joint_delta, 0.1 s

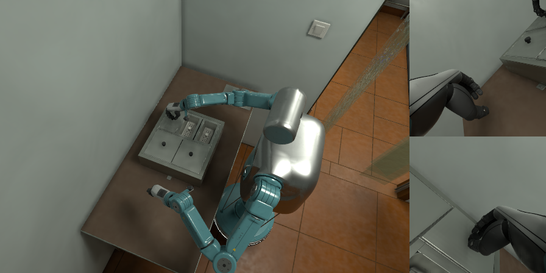R joints 58 21 -50 82 23 -74 46, 632 -141 153, 7 3 -100, 100 -3 7, 14, tips 15 32 124, 21 61 125, 4 59 125. L joints 17 58 -9 123 44 -65 27, 491 332 208, 20 -3 -98, -97 14 -20, 28, tips 15 -25 125, 22 -69 125, 4 -69 126. Torso joints 333. Base. Camera 227 656 1426, 12 -50 -86, -93 -35 7

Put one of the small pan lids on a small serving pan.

R503498501494508494494486t501515495i499491497m500495498 L500500500500500500500501t500500500i500499500
